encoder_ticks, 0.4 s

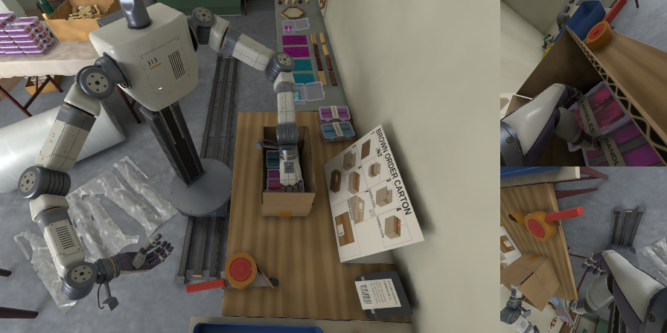R joints 28 62 -28 66 118 -89 74, 504 -395 972, 1 100 -2, 12 -2 -99, 70, tips 15 4 124, 21 89 125, 4 89 125, -12 90 122, -27 89 109. L joints 64 27 -79 77 60 -47 1, 646 58 888, 8 8 -99, -65 76 1, 93, tips 15 7 124, 21 -101 126, 4 -101 125, -12 -100 122, -27 -93 108. Torso joints 761. Base. Camera 884 -353 1719, -41 39 -82, 73 68 -5
2368,2753,1734,2805,3394,1041,2892,70,15,4,124,21,89,125,4,89,125,-12,90,122,-27,89,109,2774,2352,1149,2925,2732,1511,2062,93,15,7,124,21,-101,126,4,-101,125,-12,-100,122,-27,-93,108,761,0,0,2048

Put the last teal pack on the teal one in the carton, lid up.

2369,2752,1734,2804,3393,1040,2892,70,15,4,124,21,89,125,4,89,125,-12,90,122,-28,92,108,2857,2417,1185,3049,2779,1400,2104,95,15,8,124,21,-102,126,4,-103,125,-12,-102,122,-28,-100,105,761,0,0,2048
